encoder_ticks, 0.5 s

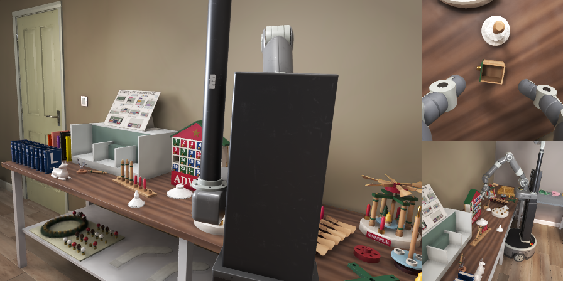R joints -12 32 -8 109 1 52 -59, 550 78 156, -8 9 -99, 77 64 -1, 67, tips 0 -47 176, 30 125 156, 0 44 178, -30 125 157. Torso joints 795. Base. Camera -684 -17 517, 95 27 -16, 28 -96 5
1906,2410,1955,3290,2057,2640,1381,67,0,-47,176,30,125,156,0,44,178,-30,125,157,795,0,0,2048

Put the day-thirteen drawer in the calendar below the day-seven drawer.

1966,2497,1973,3251,2118,2604,1363,67,0,-47,176,30,126,156,0,44,178,-30,126,157,795,0,0,2048
